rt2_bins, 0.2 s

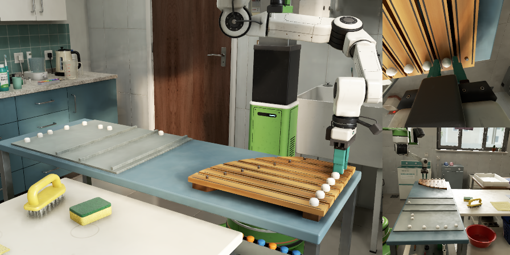R 517 443 49, 0 0 -100, -100 0 0, 33. Base. Camera 1677 675 470, -81 -52 -27, -54 84 0

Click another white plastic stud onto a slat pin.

0 128 128 128 128 128 128 166 128 128 128
